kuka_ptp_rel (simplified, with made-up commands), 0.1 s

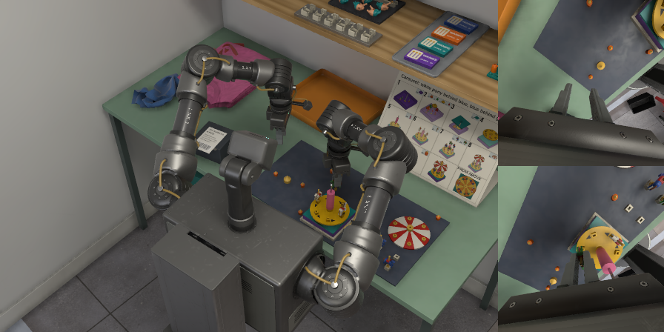R joints 112 -6 -111 79 -71 26 40, 530 23 130, 0 0 -100, -70 -72 0, 11. L joints 122 26 -128 92 -66 28 -95, 571 264 158, 0 0 -100, -92 -39 0, 34. Torso joints 627. Base. Camera -653 -635 1566, 53 46 -71, 61 -79 -5

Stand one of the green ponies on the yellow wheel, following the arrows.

R: PTP_REL {A1 -0.63, A2 -0.09, A3 0.11, A4 -0.07, A5 -0.15, A6 -0.42, A7 4.14}
R: GRIP(7.0)
L: PTP_REL {A1 -0.09, A2 -0.04, A3 0.00, A4 -0.03, A5 0.04, A6 -0.05, A7 0.03}
